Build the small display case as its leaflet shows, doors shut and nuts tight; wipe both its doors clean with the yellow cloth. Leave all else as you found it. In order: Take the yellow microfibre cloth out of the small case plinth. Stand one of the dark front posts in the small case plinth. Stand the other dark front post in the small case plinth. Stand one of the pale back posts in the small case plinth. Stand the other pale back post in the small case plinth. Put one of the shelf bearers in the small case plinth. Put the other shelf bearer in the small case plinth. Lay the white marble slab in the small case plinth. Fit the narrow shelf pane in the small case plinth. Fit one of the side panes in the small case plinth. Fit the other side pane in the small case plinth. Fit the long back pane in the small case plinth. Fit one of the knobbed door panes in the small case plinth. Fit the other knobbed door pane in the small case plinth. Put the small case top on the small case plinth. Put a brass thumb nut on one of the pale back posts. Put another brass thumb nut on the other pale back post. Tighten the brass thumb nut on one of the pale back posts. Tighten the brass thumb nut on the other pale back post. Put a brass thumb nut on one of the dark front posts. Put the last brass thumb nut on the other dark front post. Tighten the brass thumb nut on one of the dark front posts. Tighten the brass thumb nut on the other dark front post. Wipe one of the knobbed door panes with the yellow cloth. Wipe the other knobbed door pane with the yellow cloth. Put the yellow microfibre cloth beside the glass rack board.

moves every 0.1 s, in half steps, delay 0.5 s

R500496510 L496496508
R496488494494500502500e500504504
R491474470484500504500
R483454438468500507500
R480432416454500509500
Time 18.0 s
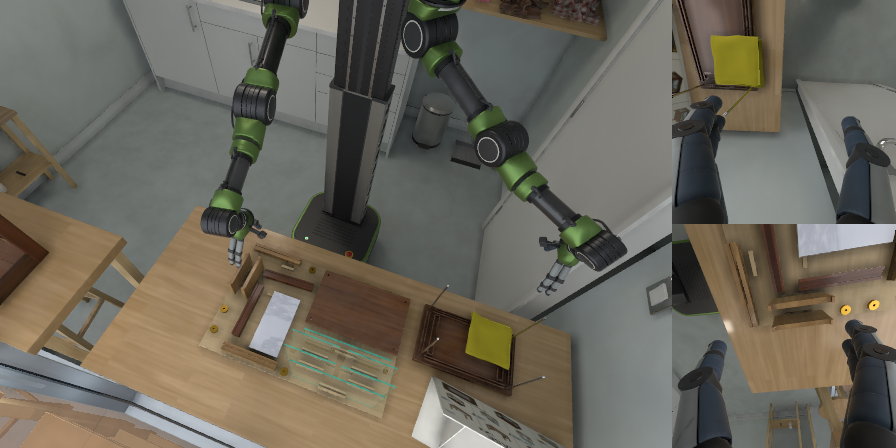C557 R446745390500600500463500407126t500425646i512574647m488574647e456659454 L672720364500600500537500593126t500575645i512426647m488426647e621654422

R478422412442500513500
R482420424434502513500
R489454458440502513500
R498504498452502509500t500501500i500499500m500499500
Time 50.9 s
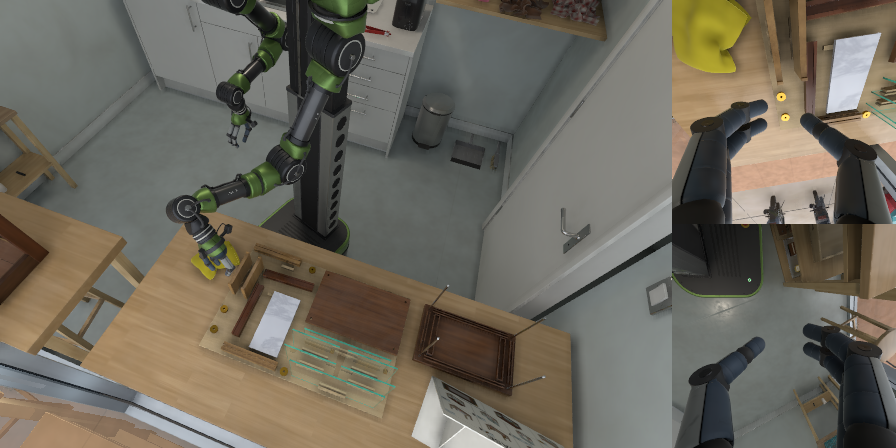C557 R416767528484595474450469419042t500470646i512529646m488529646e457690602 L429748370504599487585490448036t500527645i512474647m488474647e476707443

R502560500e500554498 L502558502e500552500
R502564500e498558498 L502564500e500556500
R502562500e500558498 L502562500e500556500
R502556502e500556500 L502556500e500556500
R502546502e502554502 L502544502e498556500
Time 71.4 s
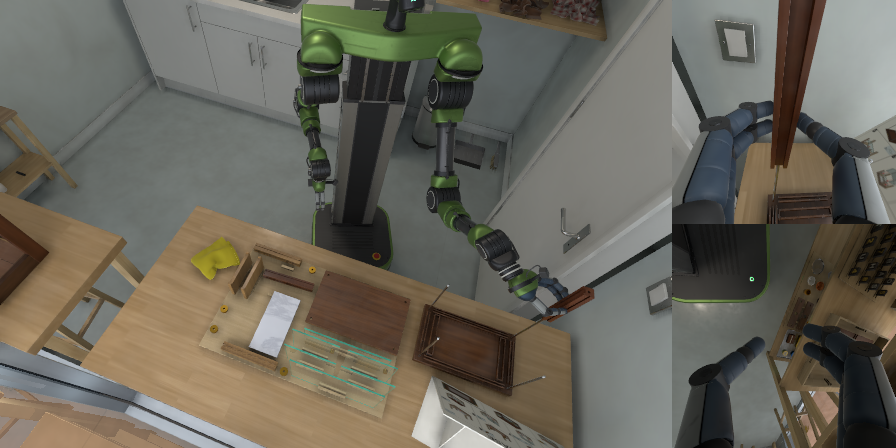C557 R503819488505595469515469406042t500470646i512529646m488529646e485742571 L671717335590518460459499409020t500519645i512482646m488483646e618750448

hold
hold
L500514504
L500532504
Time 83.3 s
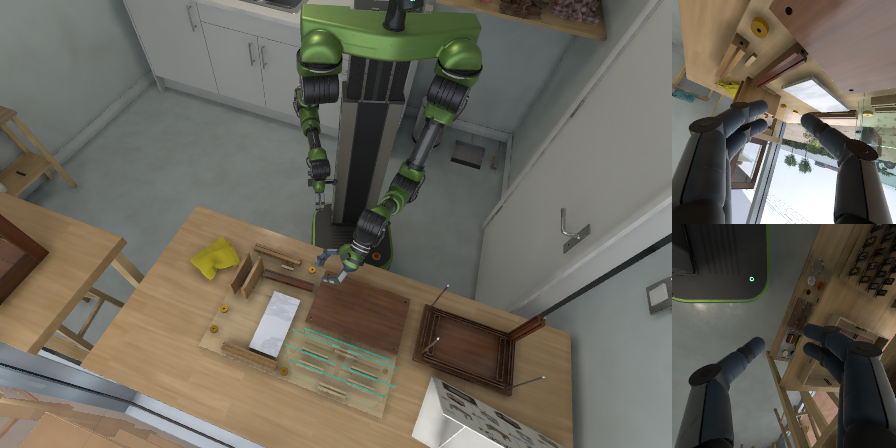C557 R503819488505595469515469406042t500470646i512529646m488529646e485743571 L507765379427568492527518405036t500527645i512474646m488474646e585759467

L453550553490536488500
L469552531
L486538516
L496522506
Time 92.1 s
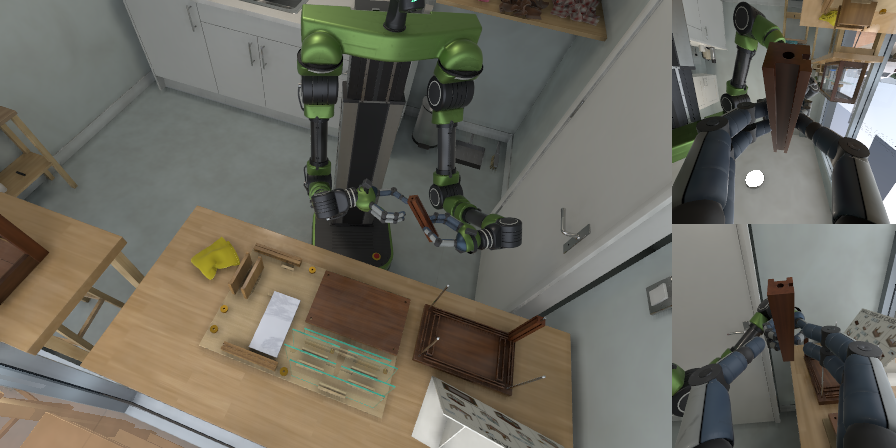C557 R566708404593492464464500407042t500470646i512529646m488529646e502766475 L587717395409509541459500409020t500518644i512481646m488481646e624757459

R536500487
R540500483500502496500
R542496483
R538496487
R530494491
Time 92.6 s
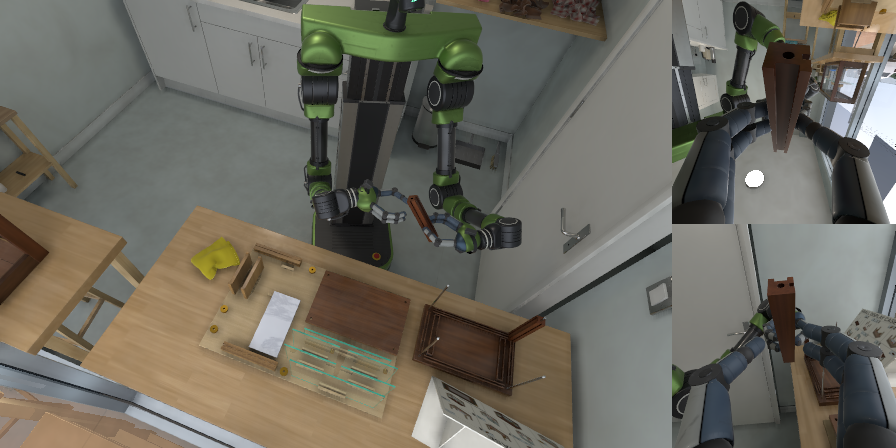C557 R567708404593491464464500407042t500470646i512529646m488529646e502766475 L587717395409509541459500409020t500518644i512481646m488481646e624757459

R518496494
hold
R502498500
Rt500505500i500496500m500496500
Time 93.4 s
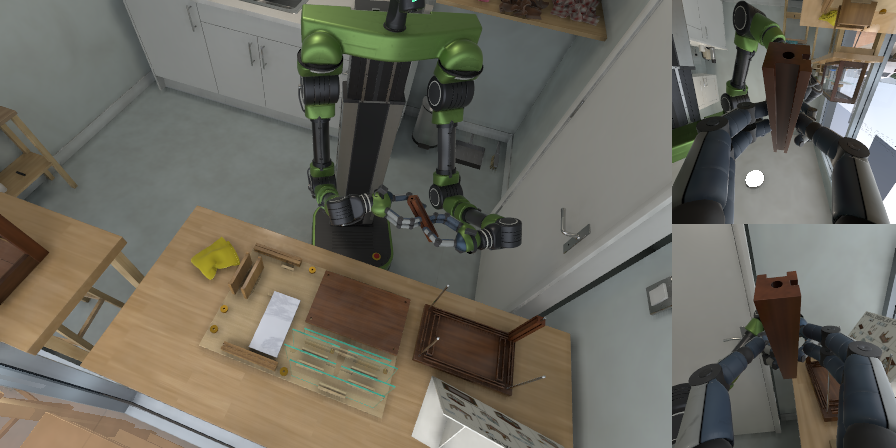C557 R577707400592489463463501407042t500470646i512529646m488529646e506765472 L587717395409509541459500409020t500518644i512481646m488481646e624757459

Rt500517492i500488495m500488495
Rt500526487i500481492m500481492
Rt500525487i500480492m500480492
Rt500524488
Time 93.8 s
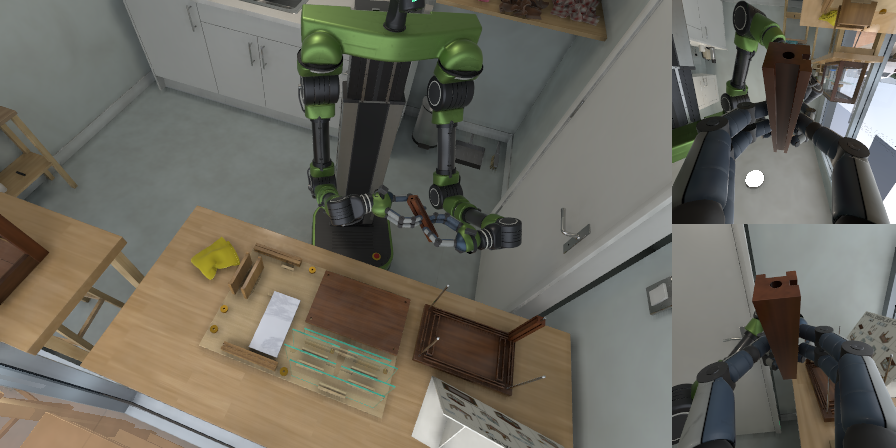C557 R577707399592489463463501407024t500480646i512521647m488521647e506765472 L587717395409509541459500409020t500518644i512481646m488481646e624757459

Rt500524489
hold
hold
hold
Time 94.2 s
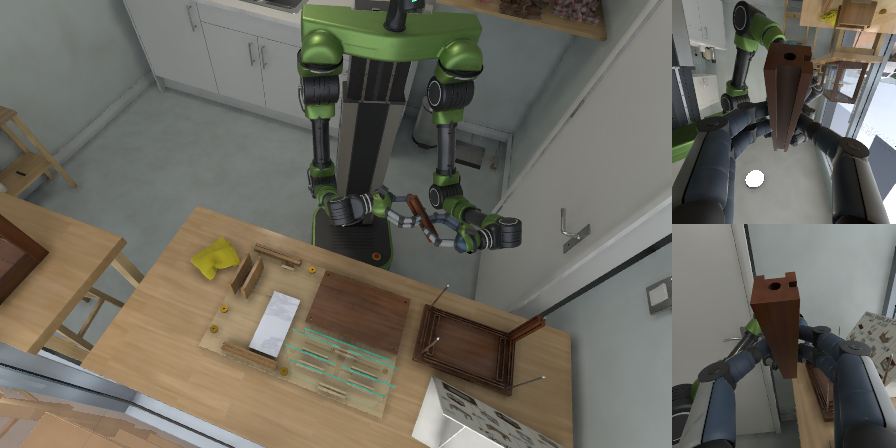C557 R577707399592489463463501407020t500482644i512519646m488519646e506765472 L587717395409509541459500409020t500518644i512481645m488481646e624757459

hold
Lt500488496i500511497m500512496
Lt500499500i500501500m500501500
Lt500501500i500499500m500499500
Lt500503500i500498500m500498500
Lt500503500i500497500m500497500
Lt500508500i500493500m500493500
Lt500508500i500493500m500493500
Li500495500
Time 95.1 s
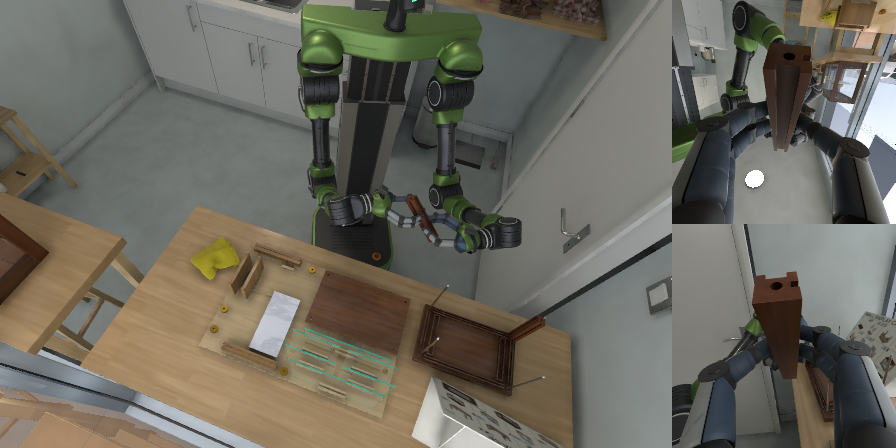C557 R577707399592489463463501407020t500482644i512519646m488519646e506765472 L587717395409509541459500409021t500519645i512480646m488481646e624757459

Lt500503501
hold
hold
Rt500523490i500479492m500479492
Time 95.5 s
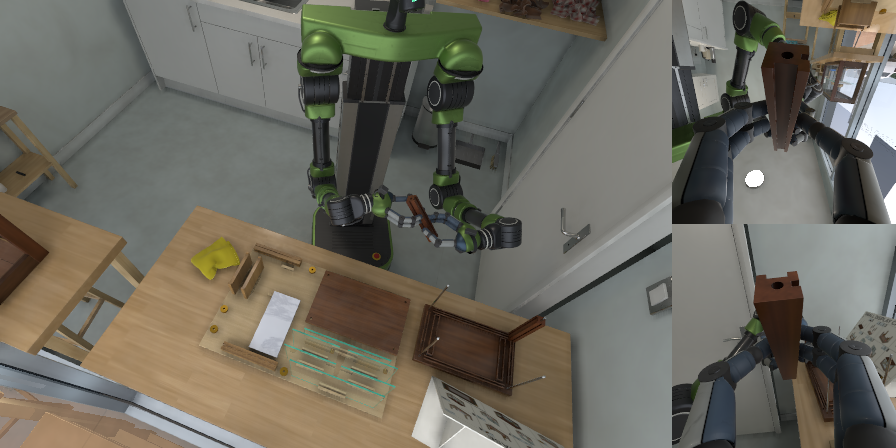C557 R577707400592489463463501407020t500483643i512519646m488519646e506765472 L587717395409509541459500409030t500523645i512476646m488476647e624757459

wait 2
L512498496
L528496489
L548494479
L565494471
L571496469
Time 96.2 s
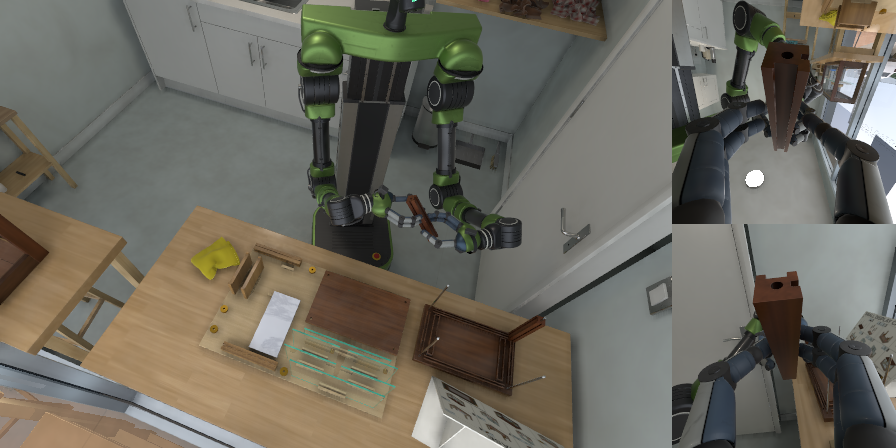C557 R577707399592489463463501407020t500482644i512519646m488519646e506765472 L587717395409509541459500409041t500530646i512472646m488471647e624757459

L569504473502502496500
L538532493504506490500
R500498500500498502500 L506564518508510480500
R512494482500496506500 L469596543509514472500
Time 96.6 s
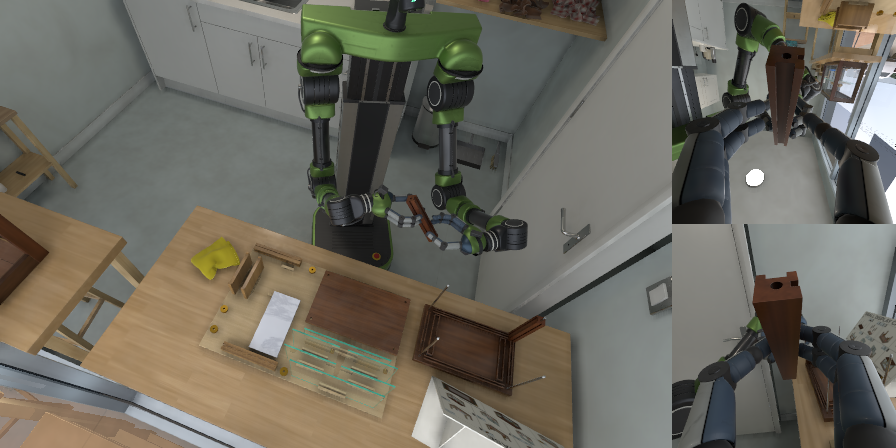C557 R577707400592489463463501407020t500482644i512519646m488519646e506765472 L592716393409509541459500409041t500530646i512472646m488471647e626755458

R527490459502494514500 L449614563511514464500
R548484427503492524500 L436626577511514458500
R562476401507490534500 L434630587511514452500
R574468386511490544500i500476490m500482493 L436632597509514450500
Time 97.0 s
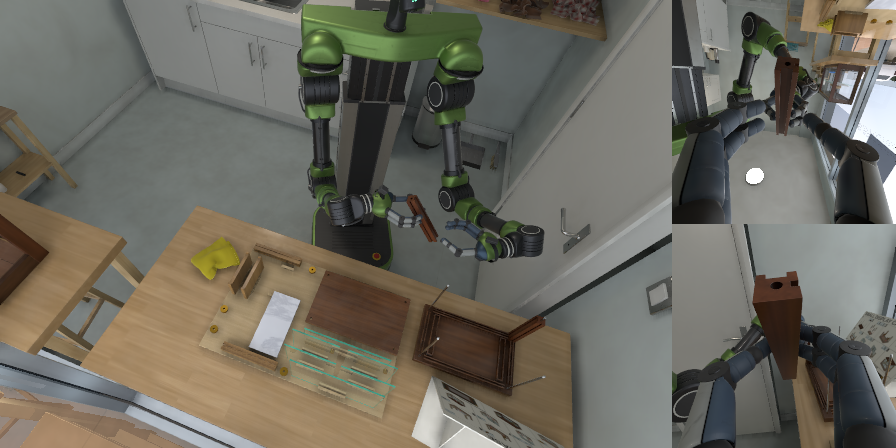C557 R577707399592490463463501407020t500482644i512519646m488519646e506765472 L602719389410510543457503410041t500530646i512471646m488471647e631751453

R579462380517492550500 L438630603509512446500
R576456386521498554500 L442626609507510446500
R570454393523504556500 L448624615507508444500
R562456405519510552500 L453620621507508444500
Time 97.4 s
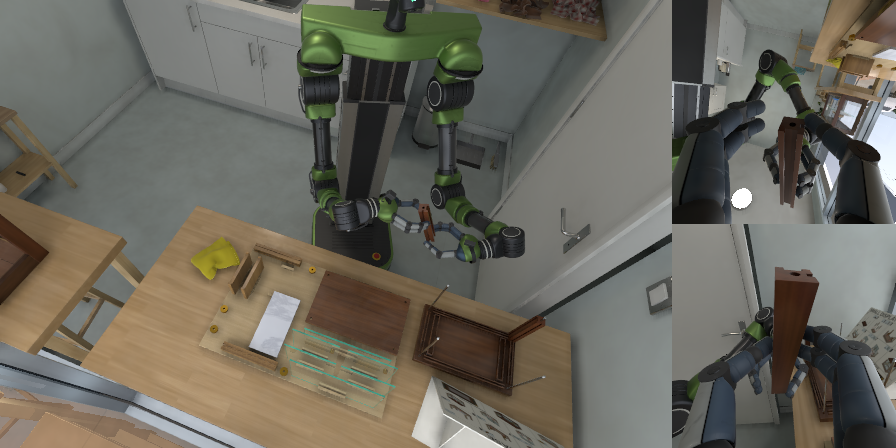C557 R582706392594498467467500406020t500482644i512520646m488518645e508761464 L594738399417524550453518414043t500531646i512471646m488471647e626756459

R554468415513514544500 L461618627507508444500
R537504443507512530500 L473612633507506444500
R519540470 L485604640507506446500
R504560490 L501596648509506448500
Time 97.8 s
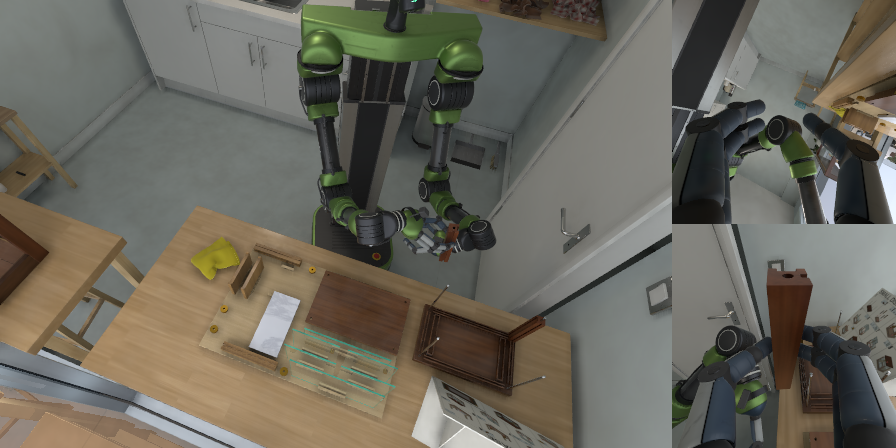C557 R595702373592526472471500404020t500482644i512520646m488518646e518743440 L584759415430543557455536418041t500530646i512471646m488471647e617764473

R498556498 L515588652511506450500
R498538502 L531578655515506452500
L543570655517502454500
L557560655517498456500
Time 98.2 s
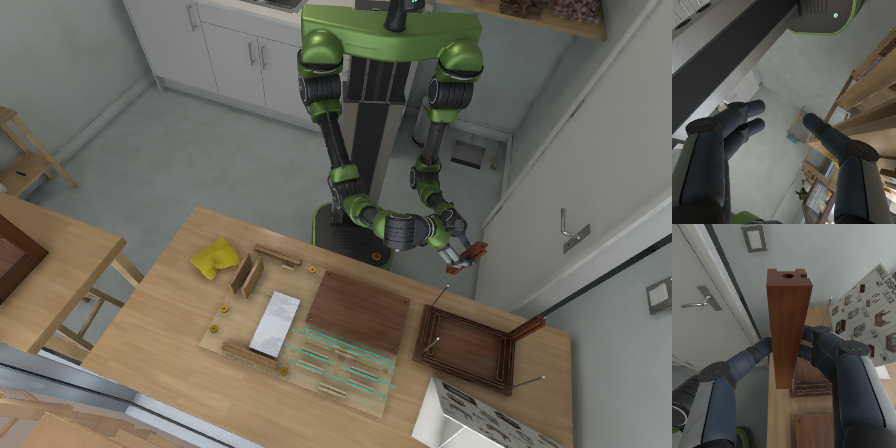C557 R604699360582549470466499406020t500482644i512520646m488518646e527722427 L579779435449559562466552422041t500530646i512471646m488471647e611770492

L565552657519496456500
R498498502 L569542659521492456500
L571534660521490458500
L567526661523486460500
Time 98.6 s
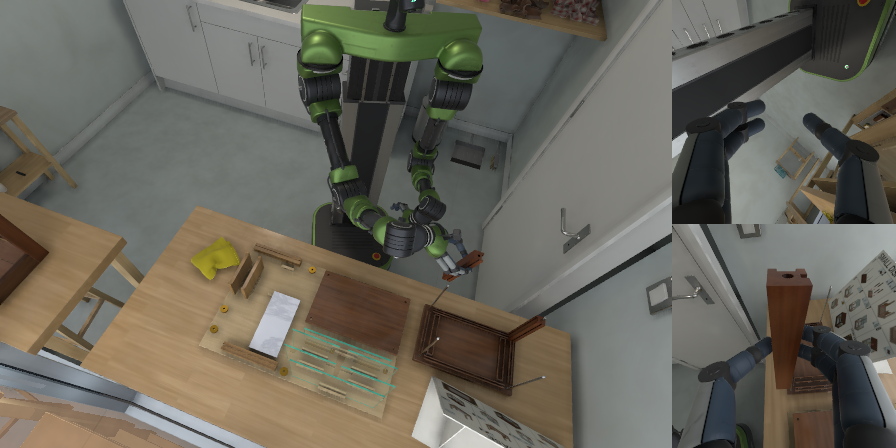C557 R604708359581550469465499406020t500482644i512520646m488518646e527725429 L581794460468566568480565427041t500530646i512471646m488471647e610771514

Rt500523491i500477490m500481492 L561518665523482462500
L547508667525476469500
L531500663525472475500
L515494640522472480500
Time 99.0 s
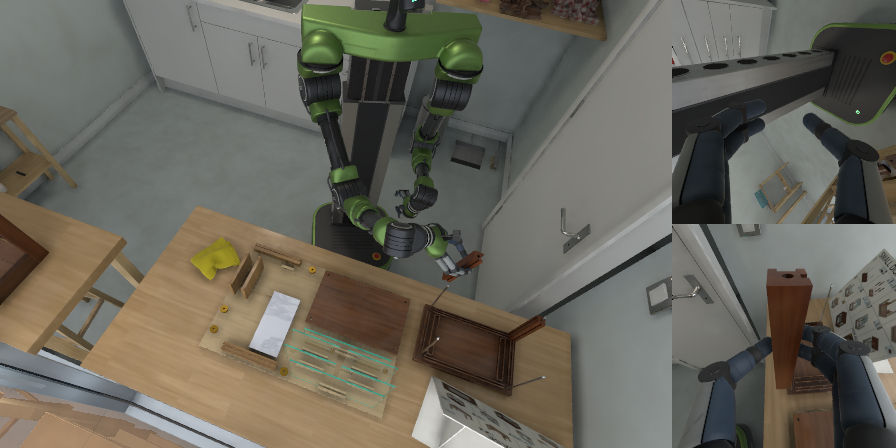C557 R604708359581550469465499406020t500482644i512520646m488518646e527725429 L591802485481564574499576434041t500530646i512471646m488471647e614766537

L504492614518476486500
L498494572512484492500
L497496538506492496500
hold
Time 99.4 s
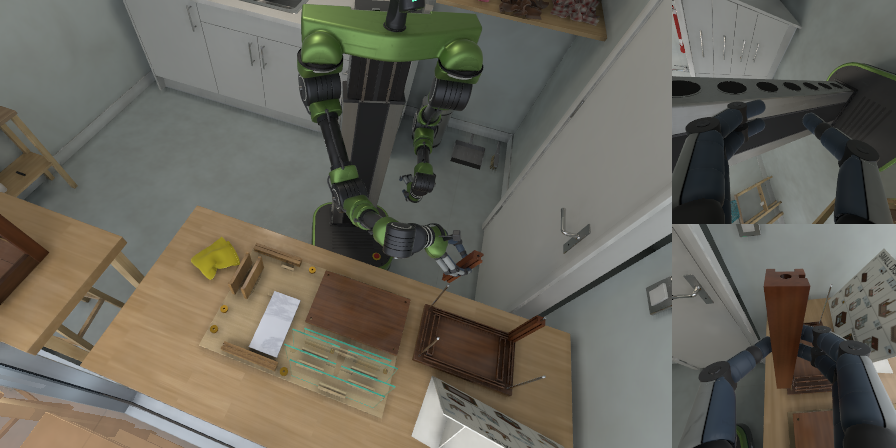C557 R604708359581550469465499406020t500482645i512520646m488518646e527725429 L601805512484557581521582446041t500530646i512471646m488471647e617755559

hold
hold
hold
R498502504496498498500
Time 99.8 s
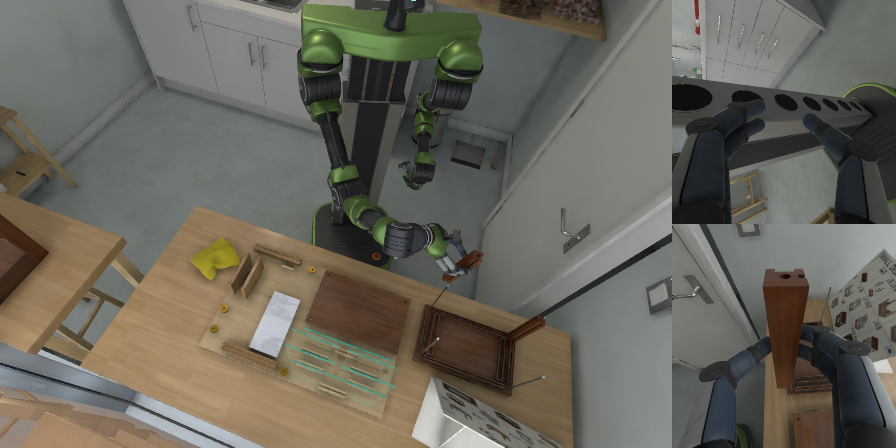C557 R604708359581550469465499406020t500482645i512519646m488518646e527725429 L601804529478550583533584458041t500530646i512471646m488471647e618743574

R496506504488498492500
R494512502482496488500
R492514502478496486500
R494512502482496488500
R496510502
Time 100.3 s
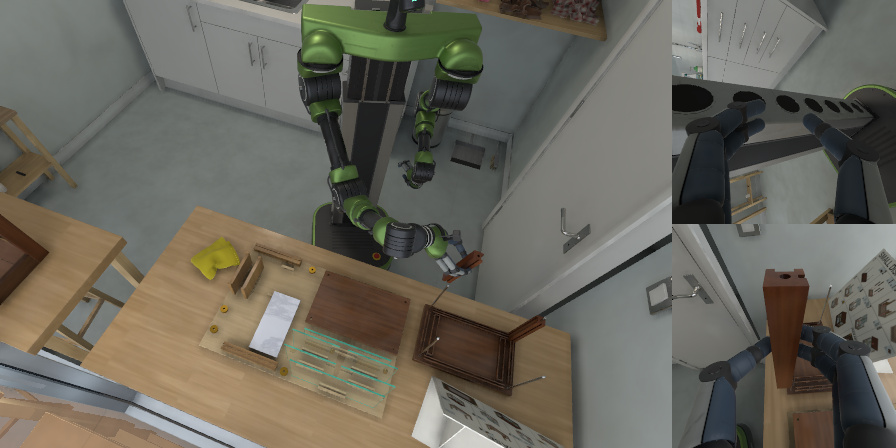C557 R604708359581550469465499406020t500482645i512519646m488518646e527725429 L601804530477550584534585458041t500530646i512471646m488471647e618742575

R498510502
R500510504
R500510504
R498508504
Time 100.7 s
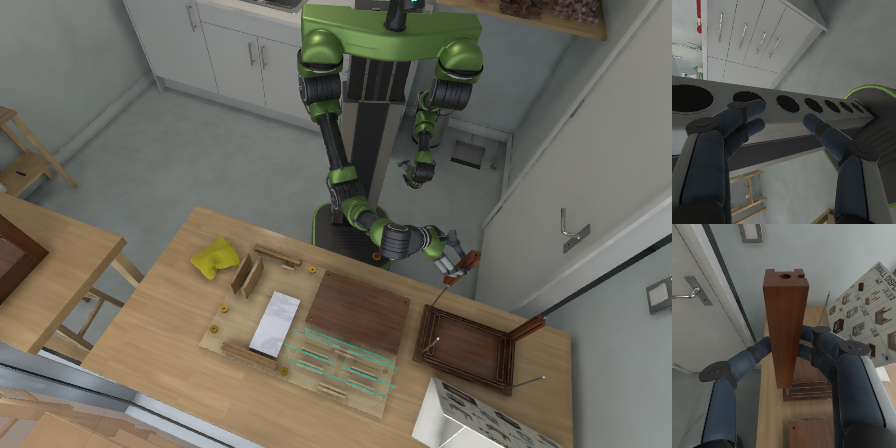C557 R604710359584543467466494406020t500482645i512519646m488518645e526729431 L601804530477550584534585459041t500530646i512471646m488471647e618742575

hold
R498502502
hold
hold
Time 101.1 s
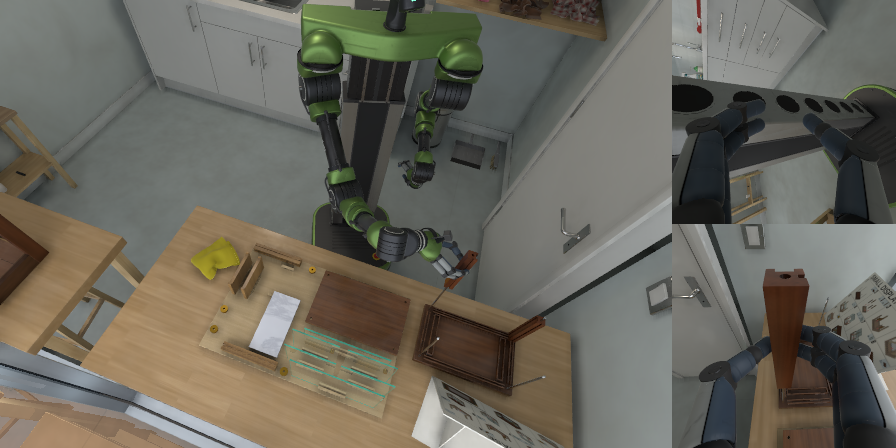C557 R603712359586539466467490406020t500482645i512519646m488518645e525731432 L601804530477550584534585458041t500530646i512471646m488471647e618742575

hold
R498514502
R498532502
R498556502
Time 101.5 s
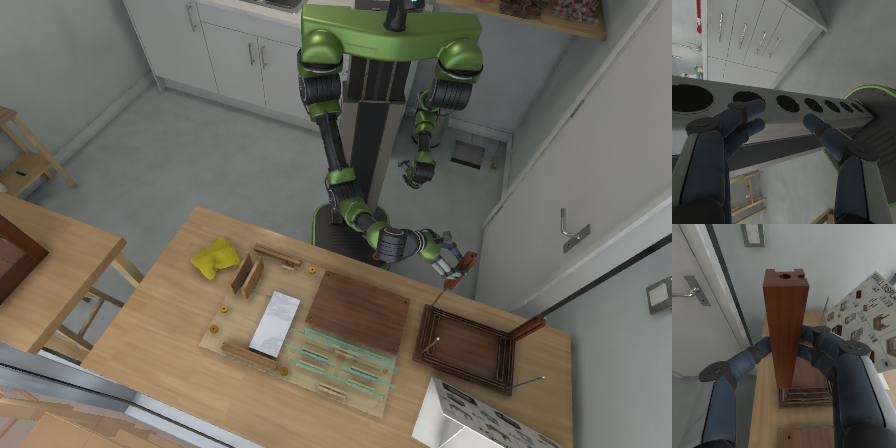C557 R603713359586539466467490406020t500482645i512519646m488518645e525732433 L601804530477550584534585458041t500530646i512471646m488471647e618742575

R498574502
R498588502500502498500
R498596502i500477489m500482492
R498600502
